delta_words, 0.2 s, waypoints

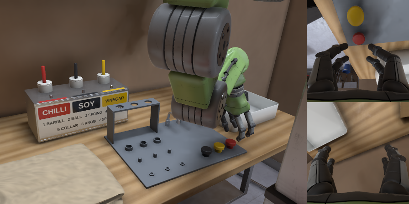R 74 243 1232, 0 100 0, -98 0 -22, 126, tips 18 -74 147, 18 74 147, -18 74 147, -18 -74 147. L 312 430 809, 27 95 12, -38 0 92, 48, tips 18 32 147, 18 -32 146, -18 -32 147, -18 32 146. Base. Camera 501, 3 39 92, 100 -6 0

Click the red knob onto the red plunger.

R down 1 tipaway 0 L down 19 near 1 tipaway 0 close 7t500495500i500505500m500505500r500495500 B500500500
